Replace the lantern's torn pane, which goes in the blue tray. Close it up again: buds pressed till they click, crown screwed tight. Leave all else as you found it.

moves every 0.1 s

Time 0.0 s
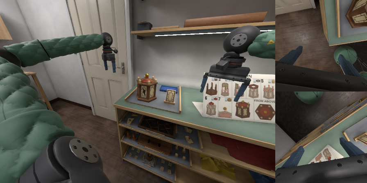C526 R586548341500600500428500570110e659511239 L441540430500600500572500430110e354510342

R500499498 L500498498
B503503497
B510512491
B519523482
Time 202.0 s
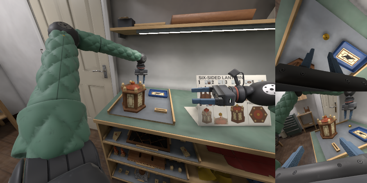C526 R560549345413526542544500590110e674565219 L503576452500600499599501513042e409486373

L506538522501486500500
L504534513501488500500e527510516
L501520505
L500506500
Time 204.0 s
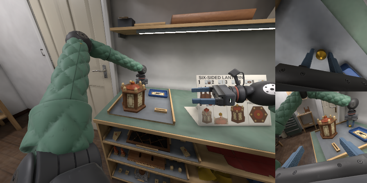C526 R560549345413526542544500590110e674565219 L505599459500600500596500530042e418492381

L500497499500500500460
L500497499500500500465
hold
hold
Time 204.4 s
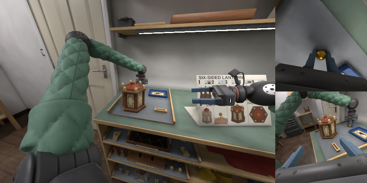C526 R560549345413526542544500590110e674565218 L505599459500600500596500530029e418492381

hold
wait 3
L500493498
L500486498500499500500
L499474495500495500500
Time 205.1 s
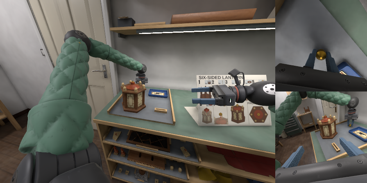C526 R560549345413526542544500590110e674565218 L505596459500600500595500531029e417491380

L497465490500490500500e503485492
L495457481500486500500e499478486
L493456473500484501500e495476482
L491456467500483501500e491476479
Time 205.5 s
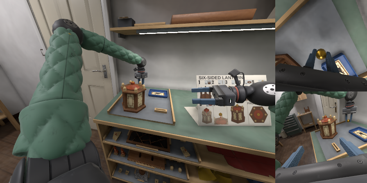C526 R560549345413526542544500590110e674565218 L503580451500600501587500550029e413482372

L490460464500484500500e490476477
L489463462499484500500e489476475
L488464460499484500500e487479475
L488466458499484500500e478493481
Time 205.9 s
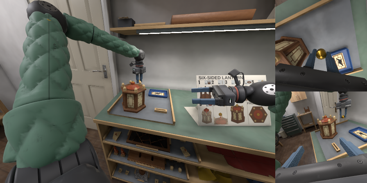C526 R560549345413526542544500590110e674565219 L498565436501600500573499568029e405472360

L488467457500484501500e476495481
L488469458500485501500e483488477
L488469457499484500500e482491478
L488470455499484500500e477499481
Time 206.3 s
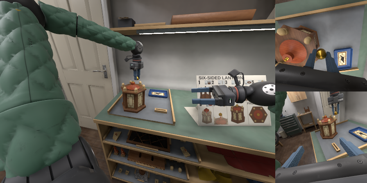C526 R560549345413526542544500590110e674565219 L494553419501600500555499583029e393468348

L487472456499483500500e479499480
L488476457499482500500e478504484
L489482459499482501500e482502485
L491494466500483501500
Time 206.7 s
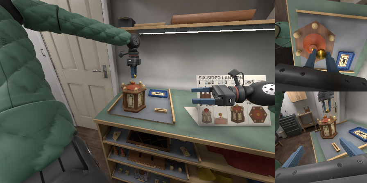C526 R560549345413526542544500590110e674565219 L489544402500600500533500594029e382469338

L493503474500485500500
L497505485500491500500
hold
hold
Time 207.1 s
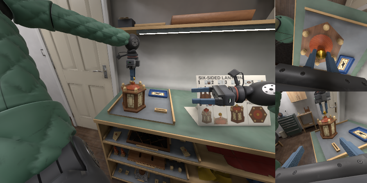C526 R561549346413526542544500590110e674565219 L488546397500600500522500598029e380466333

hold
L499500498500500500500
L499503498
L500507498
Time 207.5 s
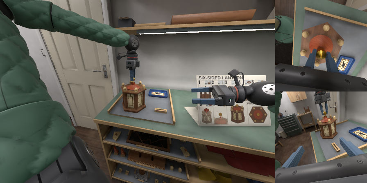C526 R560549345413526542544500590110e674565219 L488548397500600500522500598029e380467334

L500508499
L500506499
L499502499500504500500
L499502499500522500500
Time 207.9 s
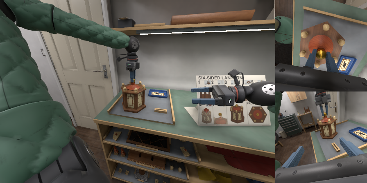C526 R560549346413526542544500590110e674565220 L488549397500600500527500596029e380468335

L499502499500543500500
L499502499499554500500
L499502499499557500500
L500502499500557500500
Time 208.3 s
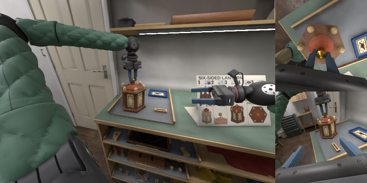C526 R560549346413526542544500590110e674565220 L488549397500600500586500552029e373484345

L500502499500557500500
L500502499500557500500
L501502499500556500500
L501502499500557500500
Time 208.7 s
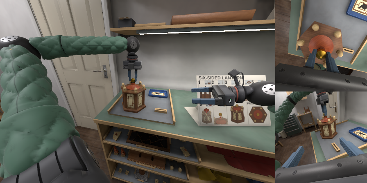C526 R561549346413526542544500590110e674565219 L488549397500600500596500473029e369500355

L501502499500556500500
L501502499500557500500
L501502499500556500500
L501502499500556500500
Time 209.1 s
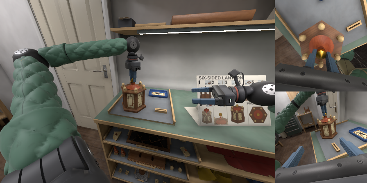C526 R561549346413526542544500590110e675565219 L488549397499600500548500412029e369512361

L501502499500557499500
L501502499500557499500
L501502498500557500500
L501502498500556500500
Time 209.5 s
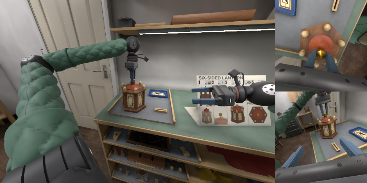C526 R561549346413526542544500590110e675565219 L488549397499600501469500405029e369520365

L501502498500556500500
L501502498500556500500
L501502498499558500500
L501502498499557500500
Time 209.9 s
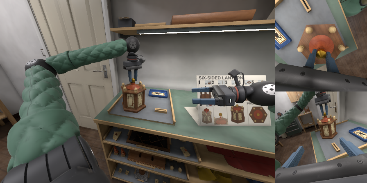C526 R561549345413526542544500590110e675565219 L488550397500600501410500457029e369524367

L501502498500557500500
L501502498500557500500
L501502498499557500500
L501502498500556500500e504508506
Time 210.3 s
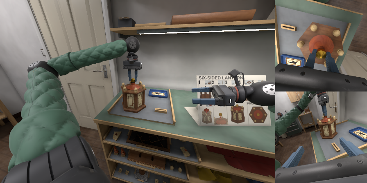C526 R561549345413526542544500590110e675565219 L488550397500600500406500534029e370527368

L500502498500554500500
L500502498500535500500
hold
hold
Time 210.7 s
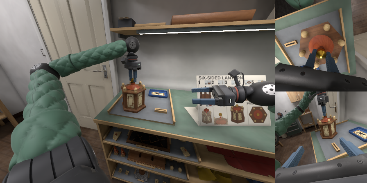C526 R561549345413526542544500590110e674565219 L488550397500600500427500569029e370530369

L500502498500501500500
hold
hold
L500498499
hold
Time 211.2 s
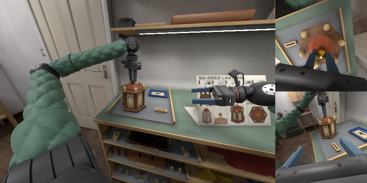C526 R561549345413526542544500590110e674565219 L488550397500600500428500569029e370530369

hold
hold
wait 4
L500498498500500500513
hold
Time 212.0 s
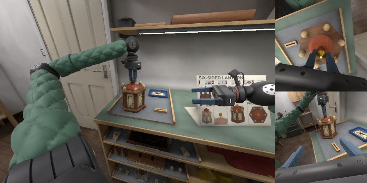C526 R561549345413526542544500590110e674565219 L488550397500600500428500569031e370530369

hold
hold
hold
L500499498500486500500
L500501498500465500500
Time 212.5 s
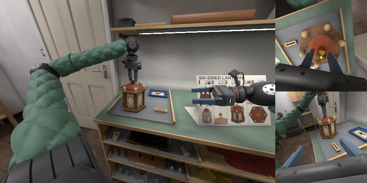C526 R561549345413526542544500590110e674565219 L488550397500600500423500564042e370529369

L500501498500450500500
L500499498500445500500
L500497498500445500500
L500497499500446500500e502491499
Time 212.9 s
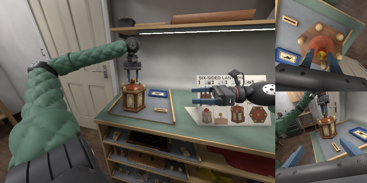C526 R561549345413526542544500590110e674565219 L488550397500600500400500495042e369527367

L500497499500445500500
L499498499500445500500
L499497498500446501500
L500498498500445500500
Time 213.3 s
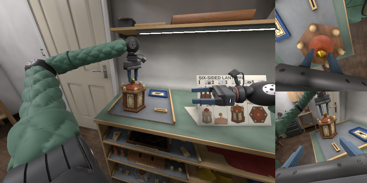C526 R561549345413526542544500590110e674565219 L488550397500600500433500426042e369524366

L500498498500445500500
L500499498500446500500
L500498498500445500500e504481495
L499498498500446501500
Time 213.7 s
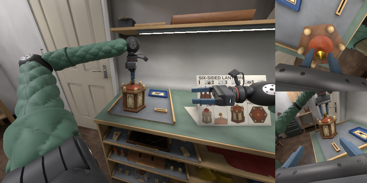C526 R561549345413526542544500590110e674565219 L488550397500600500505500400042e368518363

L499498499500445500500
L500498499500445500500
L500498498500445500500
L500498498500445500500
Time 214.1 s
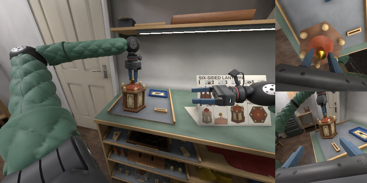C526 R561549345413526542544500590110e674565219 L488550397500600500576500435042e368508359

L499498498500446500500
L499498499500445500500e508468487
L500498498500445500500
L500498498501446500500
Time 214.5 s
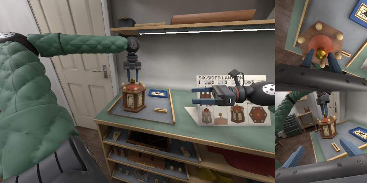C526 R561549345413526542544500590110e674565219 L488550397500600499600500507042e370495352

L500498498501445500500
L500498498500446500500
L500498499500446500500
L500498499500445500500
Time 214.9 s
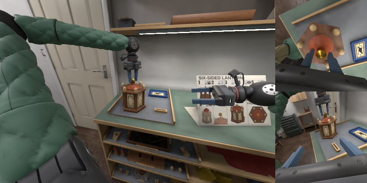C526 R561549345413526542544500590110e674565219 L488550397500600499566501575042e375479342

L500498499500458500500
L500498498500481500500
hold
L499499499501500500460
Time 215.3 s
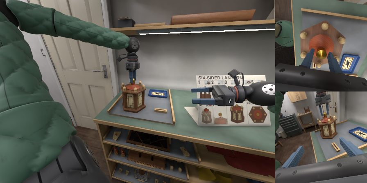C526 R560549346413526542544500590110e674565220 L488550397500600499533501594042e378471337

L499498499501500500460
L500497498500500500460
L500497498500500500471
hold
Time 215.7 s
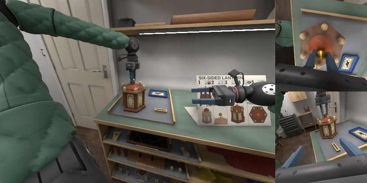C526 R561549345413526542544500590110e674565219 L488550397500600500533500595029e378471337

L500498498500514500500
L500498498500535500500
L500499498500549500500
L500499498500554500500
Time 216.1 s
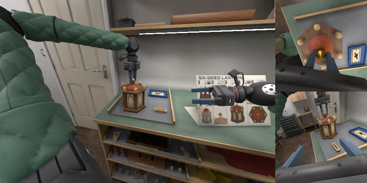C526 R560549345413526542544500590110e674565219 L488550397500600500567500574029e374480343

L500499498500555500500
L500500498499554500500
L500500499499555500500
L501501499499555500500
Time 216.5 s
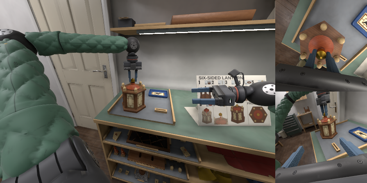C526 R561549345413526542544500590110e674565219 L488550397500600500600500505029e369497353

L501501499500555500500
L501501498500553500500
L501501498500555500500
L501501498500554499500
